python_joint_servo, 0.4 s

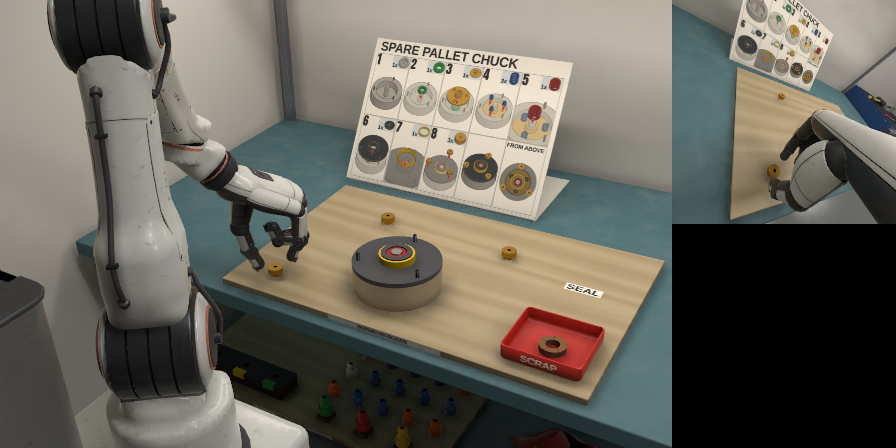R joints -36 4 131 -67 54 95, 489 167 51, 0 0 -100, 82 -58 0, 21, tips 21 37 176, 21 97 178, 9 61 106, -14 57 94, -30 55 84. Torso joints 481. Base. Camera -450 -595 776, 72 49 -49, 53 -85 -6
arm.servo_j([-0.634, 0.064, 2.282, -1.163, 0.937, 1.664])
arm.gripper.move(0.021)
arm.move_thumb(0.021, 0.037, 0.176)
arm.move_index(0.021, 0.097, 0.178)
arm.move_middle(0.009, 0.061, 0.106)
arm.move_ring(-0.014, 0.057, 0.094)
arm.move_little(-0.030, 0.055, 0.084)
torso.move(0.481)
base.move(0.000, 0.000, 0.000)

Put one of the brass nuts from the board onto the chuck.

arm.servo_j([-0.634, 0.088, 2.286, -1.180, 0.918, 1.702])
arm.move_thumb(0.022, 0.036, 0.176)
arm.move_little(-0.030, 0.056, 0.085)
